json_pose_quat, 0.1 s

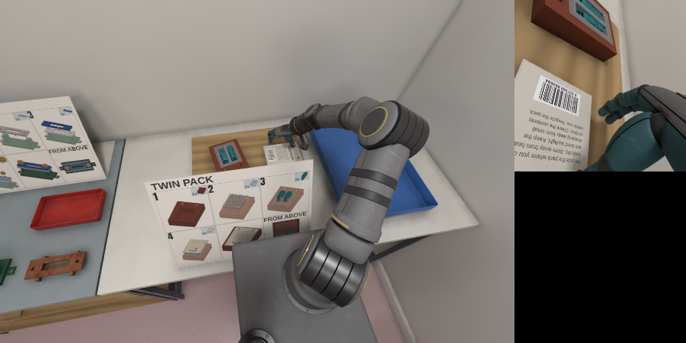R 552 -44 51, 13 -10 -99, 52 86 -2, 76, tips 12 -5 104, 17 83 105, 4 83 106. Base. Head -10 57. Camera 8 146 731, 53 -9 -84, -17 -99 0
{"arm": {"position": [0.552, -0.044, 0.051], "rotation": [0.076, 0.267, 0.960, -0.032], "gripper": 0.076, "thumb": [0.012, -0.005, 0.104], "index": [0.017, 0.083, 0.105], "middle": [0.004, 0.083, 0.106]}, "base": [0.000, 0.000, 0.000], "head": [-0.170, 1.001]}

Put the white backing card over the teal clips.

{"arm": {"position": [0.545, -0.043, 0.053], "rotation": [0.055, 0.397, 0.914, -0.057], "index": [0.017, 0.084, 0.105], "middle": [0.004, 0.084, 0.105]}, "head": [-0.169, 0.999]}
